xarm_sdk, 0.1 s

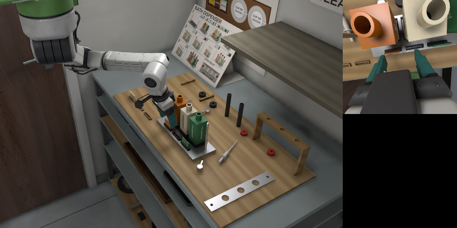R 700 0 91, 26 0 -96, 1 -100 0, 68. Base. Camera 154 -934 950, 41 68 -61, 86 -51 0
arm.set_servo_cartesian([699.9, -0.4, 90.5, 180.0, -15.3, 0.5])
arm.set_gripper_position(614)
base.move(0.0, 0.0, 0.0)

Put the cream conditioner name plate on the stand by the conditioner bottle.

arm.set_servo_cartesian([695.2, 56.0, 92.2, 180.0, -15.2, 0.5])
base.move(0.1, 0.0, 0.0)
